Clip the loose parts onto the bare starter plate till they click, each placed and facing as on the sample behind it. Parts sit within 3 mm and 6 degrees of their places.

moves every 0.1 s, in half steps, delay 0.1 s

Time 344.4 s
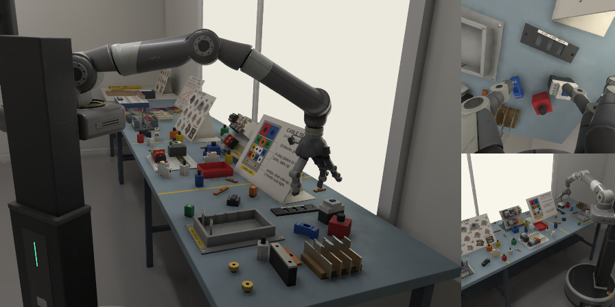C516 R570615561500600500581500559097t500439676i530625657m500559678r470622659e480505567

R500500500 B560498463
B555498466
B548499471
B538499477
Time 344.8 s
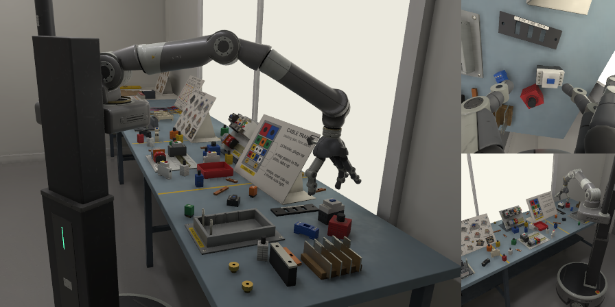C516 R584615561499600500587501550097t500439676i530625657m500559678r470622659e495505577

B527499483
R497498499 B514500491
hold
hold
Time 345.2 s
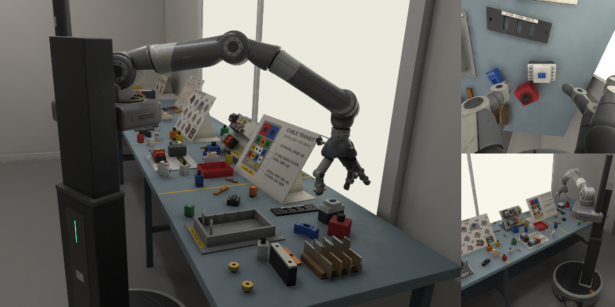C516 R588615561499600500588501547097t500439676i530625657m500559678r470622659e500505579

hold
hold
hold
hold
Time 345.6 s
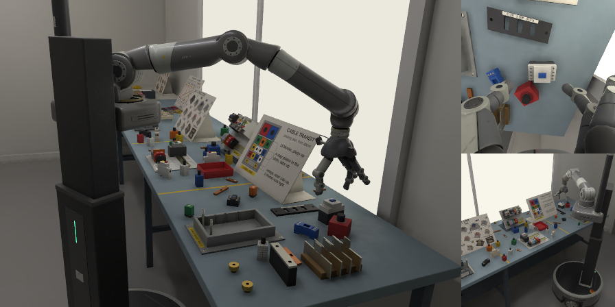C516 R587615561500600500588500547097t500439676i530625657m500559678r470622659e500505579

hold
hold
hold
hold
hold
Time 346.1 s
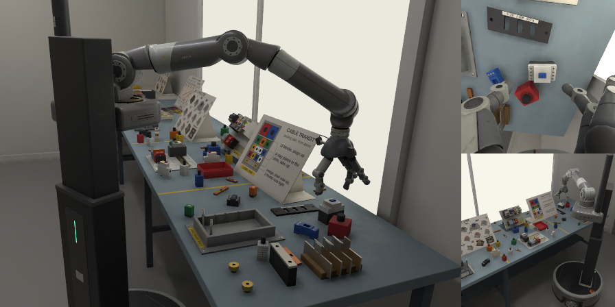C516 R587615561500600500588500547097t500439676i530625657m500559678r470622659e500505579

R502514506500498500500
R504528509500496500500
R506544513500494500500
R508554512499494498500
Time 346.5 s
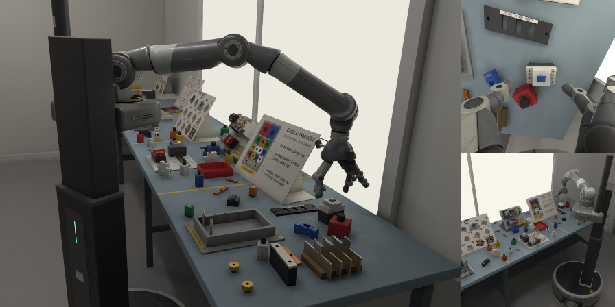C516 R588621563499600500587500549097t500439676i530625657m500559678r470622659e501510580

R504556509499496498500
R502550506
R501540502
R500530500
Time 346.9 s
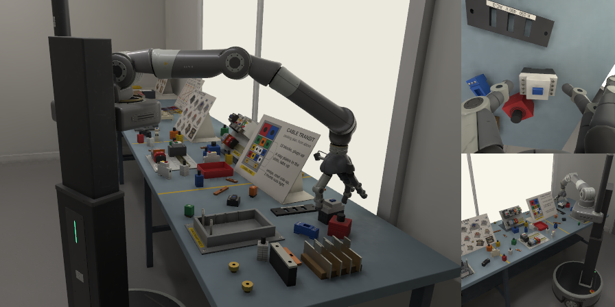C516 R589632564500600499586501551097t500439676i530625657m500559678r470622659e502519580

R500514500
hold
R500498500
hold
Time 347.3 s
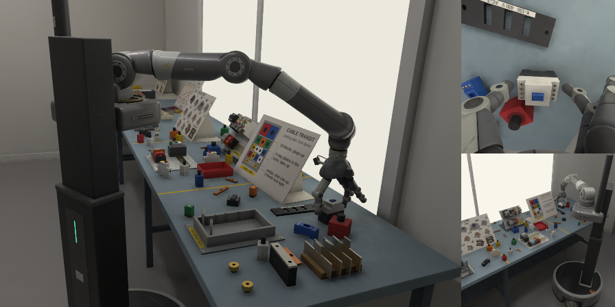C516 R589634564500600500586500551097t500439676i530625657m500559678r470622659e502521580

hold
Rt500508500m500491500r500502498
Rt500512500m500488500
Rm500488500
Rt500507500m500495500
Rm500495500
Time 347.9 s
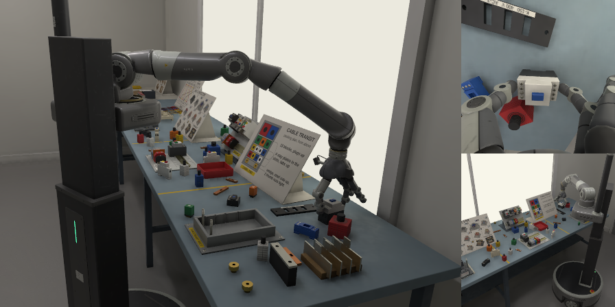C516 R589634564500600500586500551076t500449676i530625657m500548678r470621660e502521580

Rt500499500
Rt500513498i500497502m500479496r500501499
Rt500528494i500494505m500458488r500498502
Rt500539489i500493506m500446478r500494504
Rt500534492i500492506m500452483r500492506
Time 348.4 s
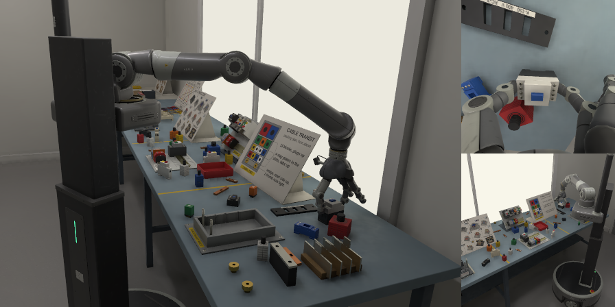C516 R589634564500600500586500551069t500451675i530620661m500544677r470618663e502521580

Rt500531493i500492506m500456486r500492506
Rt500527495i500492506m500462489r500492505
Rt500524496i500492505m500466492r500492505
Rt500522497i500492505m500469493r500493504
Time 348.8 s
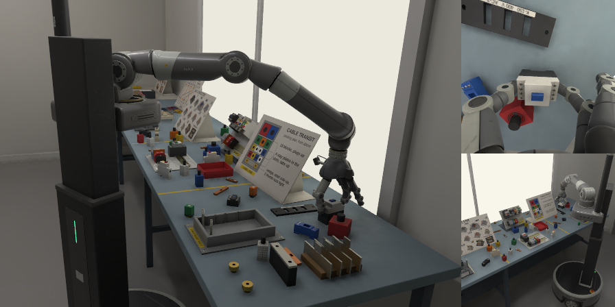C516 R589634564500600500586500551069t500452675i530610668m500544678r470607670e502521580

Rt500520497i500492505m500470493r500492505
R500488500t500519497i500492505m500472494r500493504
R500468500i500492504
R500438500
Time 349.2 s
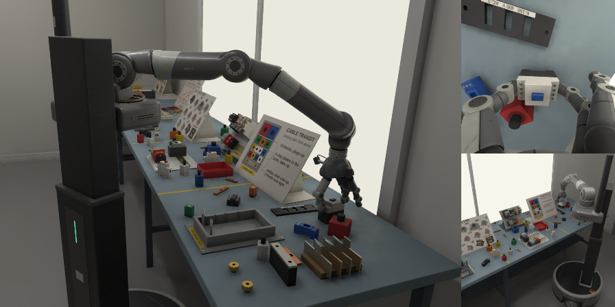C516 R589631564500600500586500551070t500451675i530600674m500544678r470600675e502518580

R500408500i500496502r500498501
R500388500i500497501
R499378498i500497501
R497374499
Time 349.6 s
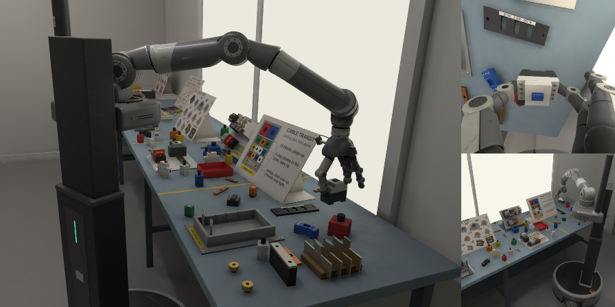C516 R589609564501600500586500551070t500451675i530595676m500544678r470598675e499501581

R497374502501500502500
R490376510
R479380519
R463390538
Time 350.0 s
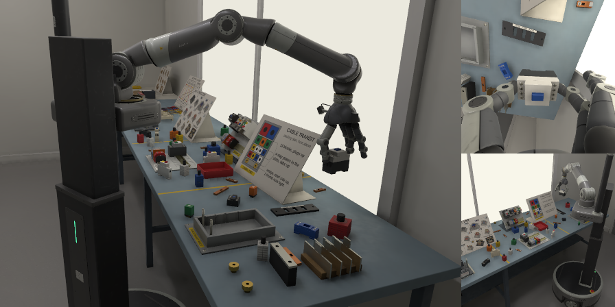C516 R587582566501600500586499551070t500451675i530594676m500544678r470598675e493485583

R446406556499502503500
R432428571
R423454582
R414474587500502500500
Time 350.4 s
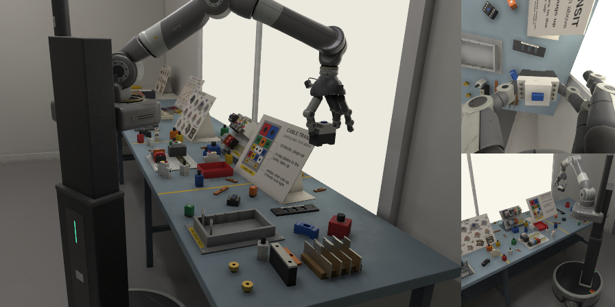C516 R573566581501600500586500550070t500451675i530594676m500544678r470598675e480464592

R411488590
R413494589499502503500
R414498587499504503500
R416498589
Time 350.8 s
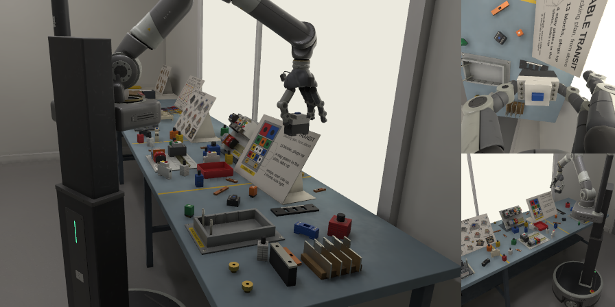C516 R554565600501600499588499548070t500451675i530594676m500544678r470598675e465450600

R414496590501502502500
R413496589501502502500
R414498587501502502500
R414498587499502503500
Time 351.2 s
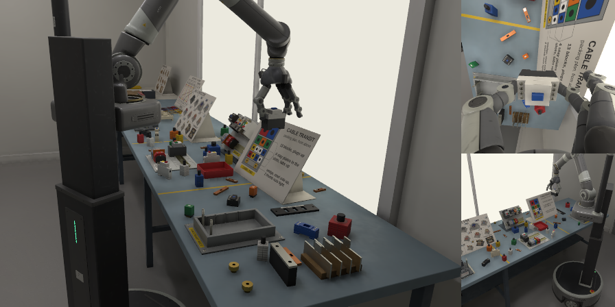C516 R534565620501600500588499547070t500451675i530594676m500544678r470598675e451442606

R414496587499504503500
R414496590
R416498589501502502500
R414498587501502502500
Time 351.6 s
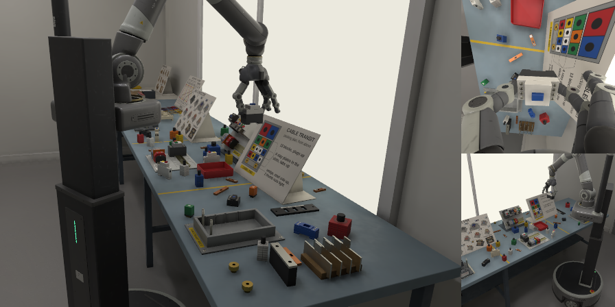C516 R515564640501600500590500544070t500451675i530594676m500544678r470598675e440438610

R414498587501502502500
R414496587500502500500
R414498587500504500500
R413498589
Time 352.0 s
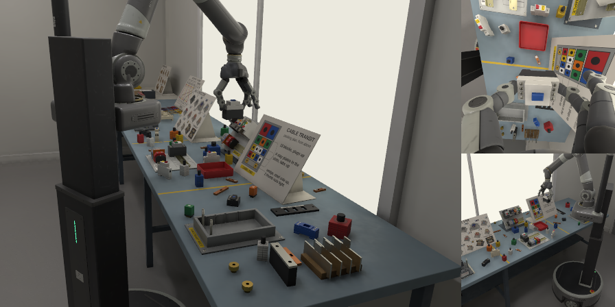C516 R496564660501600500591499542070t500451675i530594676m500544678r470598675e432436613

R414498587501502502500
R416496589501502502500
R416496589501502502500
R414498587501502502500
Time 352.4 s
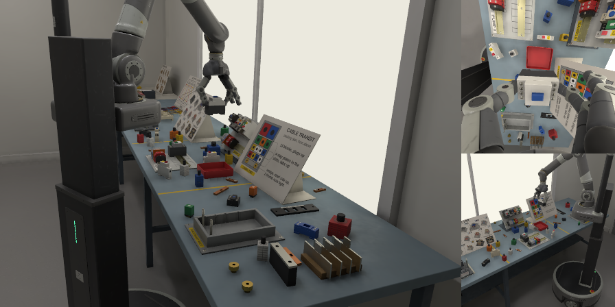C516 R477564680500600500591500541070t500451675i530594676m500544678r470598675e427436618

R414498587
R414500587500502500500
R414502587
R416514586503502501500
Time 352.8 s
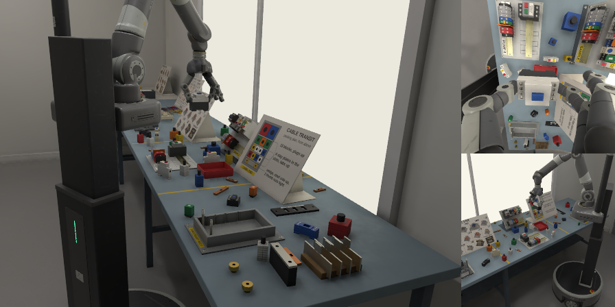C516 R458564699501600499592500539070t500451675i530594676m500544678r470598675e424438627

R422528585
R429550577501502502500
R438574569
R452594554
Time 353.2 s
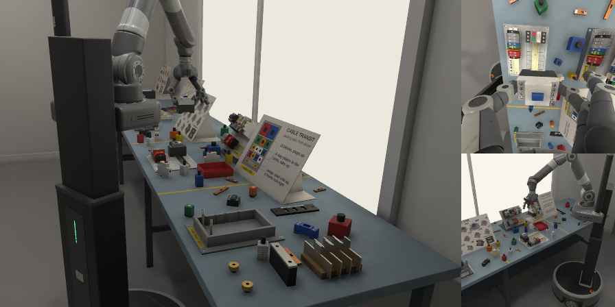C516 R441576717500600499593500538070t500451675i530594676m500544678r470598675e423446642

R468606539
R484608526
R493606514
R498586508
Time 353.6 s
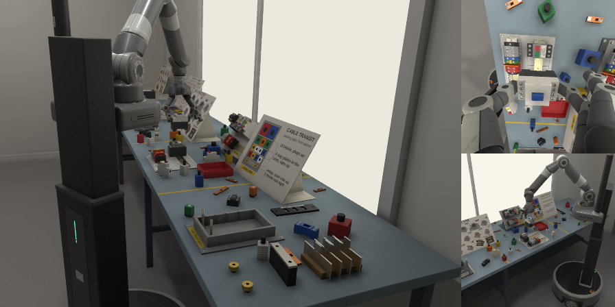C516 R436602724500600499593501538070t500451675i530594676m500544678r470598675e424458658

R501560504e512534528
R501532502e510520515
R502510499e505506504
hold
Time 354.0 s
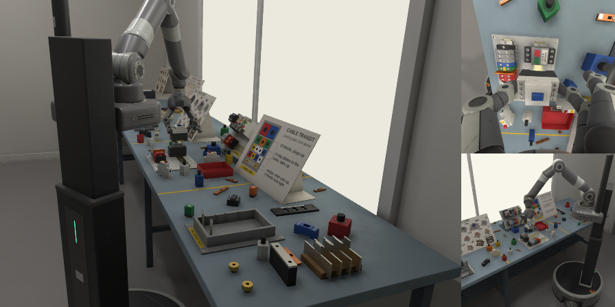C516 R436609725500600500593500538070t500451675i530594676m500544678r470598675e426464662

R501498497
hold
R502498499
hold
hold
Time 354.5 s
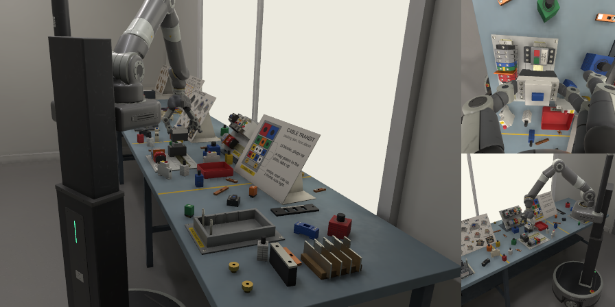C516 R436609724500600500593500538070t500451675i530594676m500544678r470598675e426464662

hold
hold
hold
R499498498
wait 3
R502518499500502500500
R500542500
R501566502
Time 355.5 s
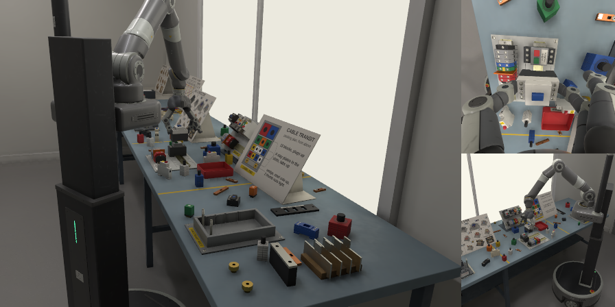C516 R436614724500600500593500537070t500451675i530594676m500544678r470598675e426467664

R502574503502500499500
R500564500
R499544498
R500520500
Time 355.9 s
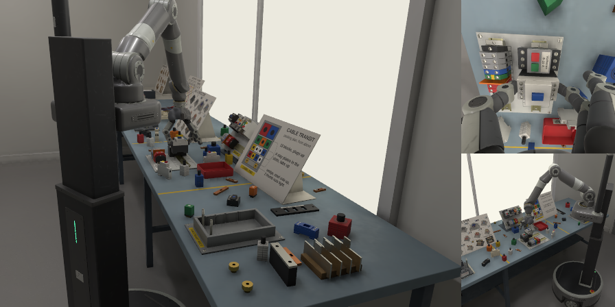C516 R436627725500600500593500537070t500451675i530594676m500544678r470598675e427476671

hold
hold
hold
hold
R499506503
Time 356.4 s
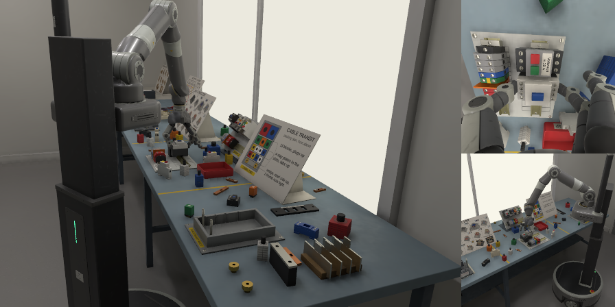C516 R436629725500600500593499537070t500451675i530594676m500544678r470598675e427476671

R498512504
R498512504
R499508503
R500510500
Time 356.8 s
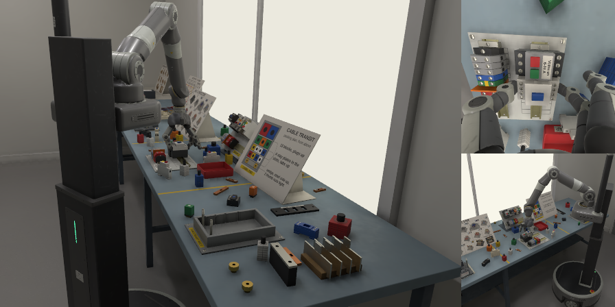C516 R436631726500600500593500537070t500451675i530594676m500544678r470598675e427479673

R500512500
R500516500
R499524498
R501528497
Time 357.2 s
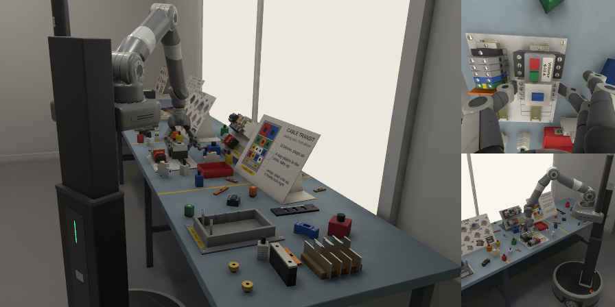C516 R436633726500600501593499537069t500452675i530594676m500544677r470598675e427480673

R502530499497500499500
R499530498
R499530498
Rt500520498m500471495r500499500
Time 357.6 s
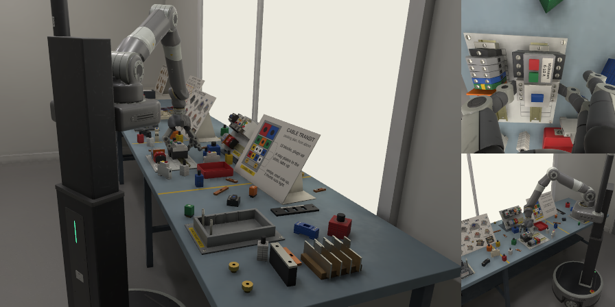C516 R436633726501600500593499537069t500451675i530594676m500544676r470598676e427481674

Rt500521497m500470494
R499526498r500499500
R499516498r500498501
R499504498
R499498498
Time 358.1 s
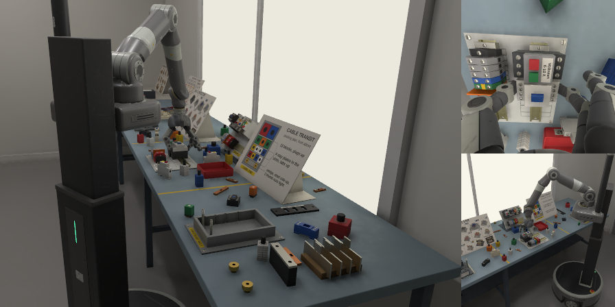C516 R436633726501600500593499537069t500451675i530594676m500544677r470596676e427480673

R499492498
R499492498
hold
Rt500524496m500464491
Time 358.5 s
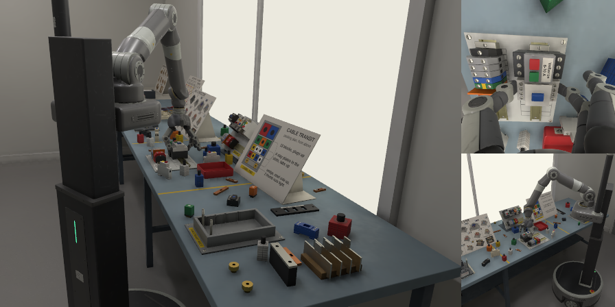C516 R436632726501600500593499537069t500451676i530594676m500544677r470595677e426480673

Rt500533492i500501500m500453484
Rt500529493m500458487
R500496500t500510499i500499500m500485498
R500498500t500499500i500499500m500501500
Rt500498500m500502500
R499500498t500498500
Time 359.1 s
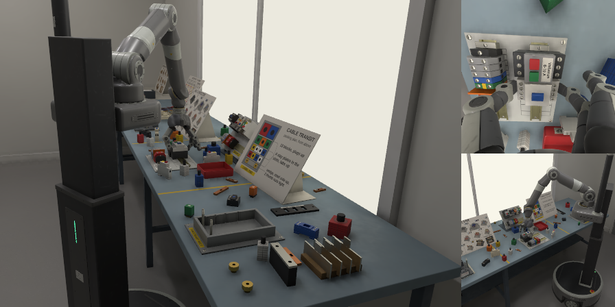C516 R436632726501600500593499537073t500450676i530594676m500546677r470595677e426480673

Rt500499500
hold
Rt500486500i500531481m500500501r500527483
R502498499t500493500r500530480
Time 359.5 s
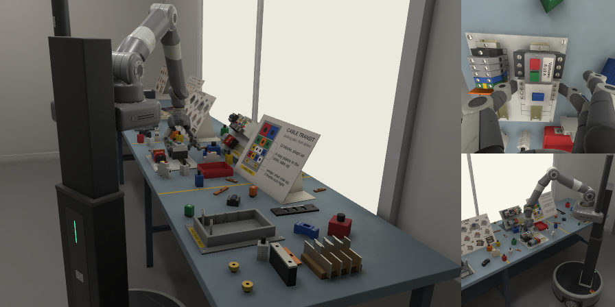C516 R435632726501600500593499537078t500447676i530601673m500548678r470601674e426480673

R502488499t500486500i500521486m500497500r500521485
R500474500i500503498m500504500r500504497
R500460500i500496503r500497503
R500452500t500506499i500503498m500508500r500503497
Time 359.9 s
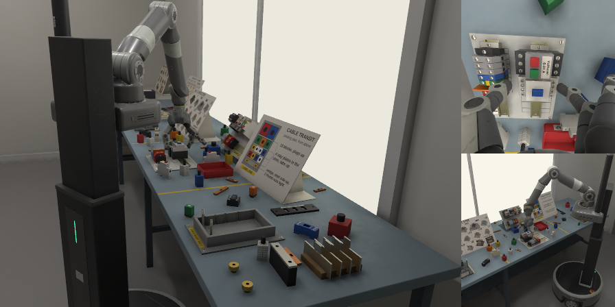C516 R436627726501600500593499537093t500433677i530621661m500550678r470621661e426476671

R499458498t500509499
R499470498
R500486500r500505496
hold
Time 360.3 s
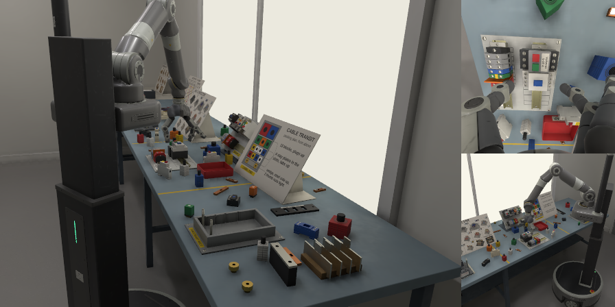C516 R435620726501600500593499537090t500441676i530624657m500555678r470620661e425471668

hold
hold
hold
R504482495t500507500m500491500
R512466482500502500500t500511500m500488500
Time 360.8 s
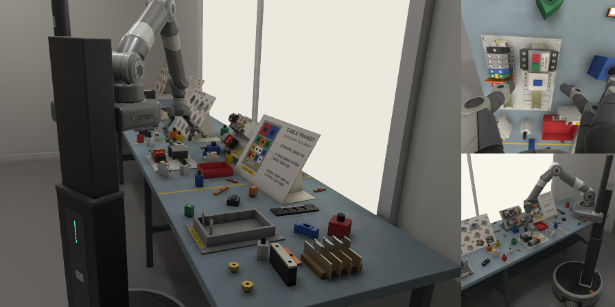C516 R436620725501600500593500537089t500442676i530624657m500555678r470623658e425470667

R531472453500504500500t500512500m500490500
R550490425500506500500t500510499i500498502m500486498r500500499e537468462
R563498408500510500500t500502500i500501500m500498500r500502498
R568500401500510500500t500508499i500499501m500489498r500501499
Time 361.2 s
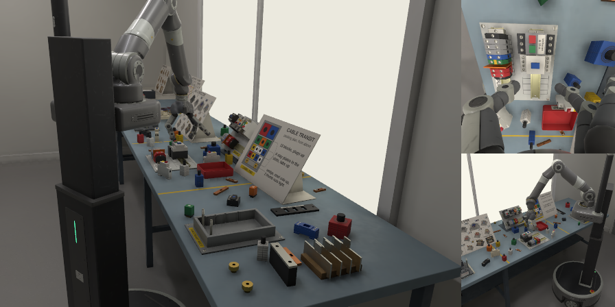C516 R444615713501600500594499533062t500454675i530624658m500540677r470621660e432462659

R565500397500512500500t500500501i500500499m500504501r500503497
R567500399498514501500r500505496
R569500399498514501500i500504496
R569502399500514500500t500499500i500503497r500504497
